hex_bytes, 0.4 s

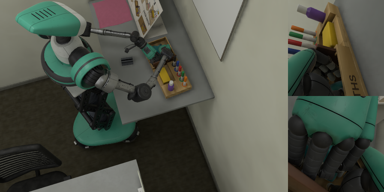R 79 1732 1054, 27 96 7, -36 3 93, 20, tips 15 29 125, 21 64 125, 4 64 125, -13 65 121, -28 67 109. L 4 1729 1029, 43 89 14, -50 11 86, 22, tips 15 -27 125, 21 -64 125, 4 -65 125, -13 -65 122, -28 -66 109. Base. Camera 1761, -4 92 40, 100 4 0

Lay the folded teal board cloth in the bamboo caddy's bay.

7C182772C800800800C7D80080080080080080080080080080080080080080080079C813740800800800C8D8037F2802800800800800800800800800800800800800800800800
